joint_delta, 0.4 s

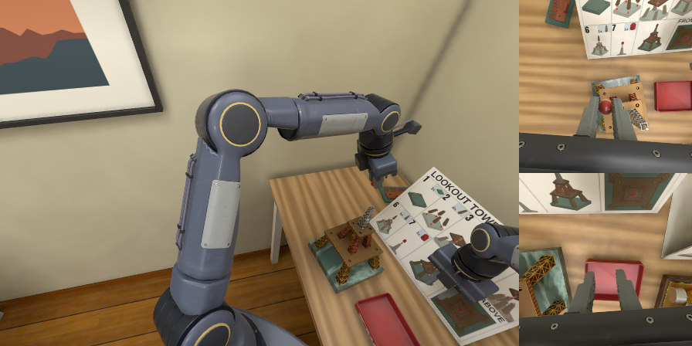R joints -3 33 2 101 -28 51 56, 469 -195 182, 0 0 -100, -55 -84 0, 26. L joints -10 37 16 74 -22 60 -18, 577 41 335, 23 -25 -94, -74 -67 0, 17. Torso joints 585. Base. Camera 40 47 801, 58 41 -71, 58 -82 0

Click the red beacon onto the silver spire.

R500501500499500500500500 L465417505626503470566483 B500500500
